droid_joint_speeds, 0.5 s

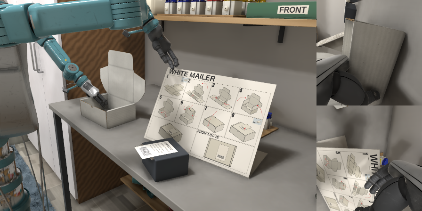R joints 105 36 -95 88 60 -100 11, 557 -312 1100, -19 -76 -62, 86 18 -48, 40, tips 15 19 124, 21 75 125, 4 74 125. L joints 90 38 -131 99 -30 -14 67, 503 125 830, 59 -2 -81, -2 100 -4, 3, tips 18 -39 123, 21 -57 124, 5 -57 124. Torso joints 335. Base. Camera -78 -1014 1269, 60 72 -33, 77 -64 2

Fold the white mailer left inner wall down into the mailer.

[0.01, 0.00, 0.00, 0.02, 0.00, -0.01, 0.01, 0.58, 0.000, 0.000, 0.000, 0.000, 0.000, 0.000, 0.000, 0.000, 0.000, 0.00, 0.01, 0.00, 0.01, -0.01, 0.00, 0.00, 1.00, 0.000, 0.000, 0.000, 0.000, 0.000, 0.000, 0.000, 0.000, 0.000, 0.000, 0.179, -0.132, 0.000]
